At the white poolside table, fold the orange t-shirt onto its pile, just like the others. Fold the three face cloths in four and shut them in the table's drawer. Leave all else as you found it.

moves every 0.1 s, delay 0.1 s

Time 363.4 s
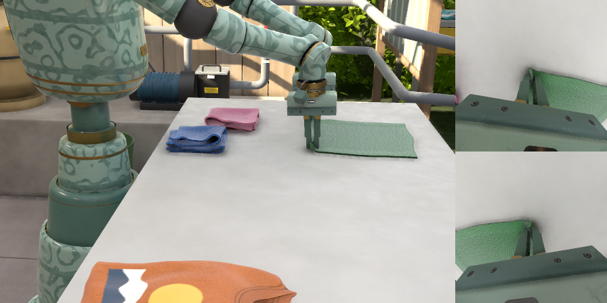C520 R550618593506600500402506518007e485538567 L560616647506600499599494486009e498533678

R497485500499500501500 L496487502
R496479500500499501500 L496480502501499501500
R494477500 L494476502501499501495
R493475499500499501500 L493473501e507486523
R494474500 L493473502
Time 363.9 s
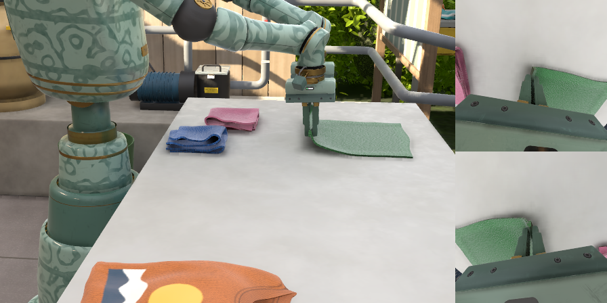C520 R548609593505600500402505517007e484538559 L558608647505600499599495487003e500530687

R494473501500499501500 L493472503500499501500
R493472501 L492471502
R492471500500499501500 L492469502
R491470500 L491470502
R491470501500499501500 L491469502500499501500
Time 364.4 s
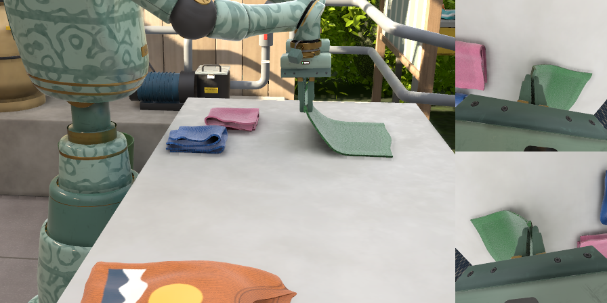C520 R545595594504600500401504515007e484536552 L554593647504600499599495487003e502523698

R491470501500498501500 L490469502501499502500
R490470501 L489469502
R490470500500499501500 L489469502
R490470501500499502500 L489470502500499501500
R489471501 L489470502
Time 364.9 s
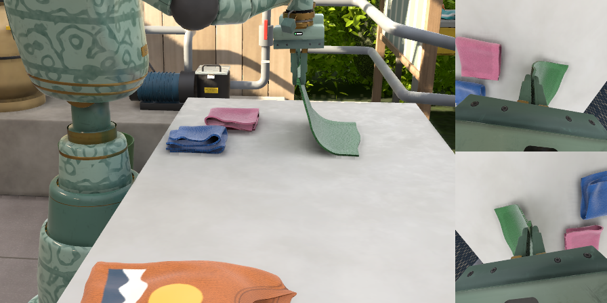C520 R540579594503600500401503512007e485530545 L549577648503600499599497488003e504515705

R489472501500499501500 L489471502
R490472501500499501500 L489471502501499501500
R490473501 L489473502
R490474501500499502500 L489474502
R490476501 L490476502500500501500
